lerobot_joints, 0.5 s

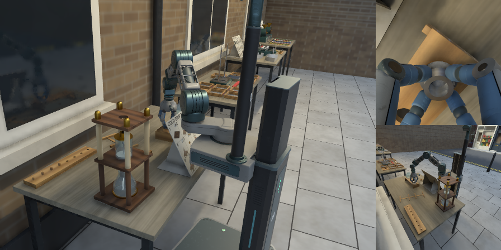R joints -25 65 47 89 0 44 -41, 546 -219 94, 0 1 -100, 100 1 0, 34, tips 0 -25 157, 26 0 157, 0 27 157, -27 0 158. Torso joints 594. Base. Camera -442 1252 835, 46 -80 -39, -85 -52 6
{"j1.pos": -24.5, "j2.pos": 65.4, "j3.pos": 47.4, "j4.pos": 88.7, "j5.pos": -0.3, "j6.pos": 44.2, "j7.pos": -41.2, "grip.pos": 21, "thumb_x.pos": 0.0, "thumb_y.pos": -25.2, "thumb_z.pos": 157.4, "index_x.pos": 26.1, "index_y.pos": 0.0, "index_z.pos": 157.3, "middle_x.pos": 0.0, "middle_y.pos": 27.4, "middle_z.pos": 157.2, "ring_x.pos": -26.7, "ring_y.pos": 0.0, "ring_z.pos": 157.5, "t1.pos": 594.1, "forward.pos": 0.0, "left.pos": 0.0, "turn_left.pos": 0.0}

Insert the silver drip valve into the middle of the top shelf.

{"j1.pos": -28.4, "j2.pos": 68.4, "j3.pos": 34.6, "j4.pos": 88.9, "j5.pos": -0.4, "j6.pos": 56.5, "j7.pos": -40.8, "grip.pos": 12, "thumb_x.pos": 0.0, "thumb_y.pos": -15.1, "thumb_z.pos": 153.5, "index_x.pos": 10.8, "index_y.pos": 0.0, "index_z.pos": 150.6, "middle_x.pos": 0.0, "middle_y.pos": 13.1, "middle_z.pos": 151.5, "ring_x.pos": -11.3, "ring_y.pos": 0.0, "ring_z.pos": 150.9, "t1.pos": 594.3, "forward.pos": 0.0, "left.pos": 0.0, "turn_left.pos": 0.0}
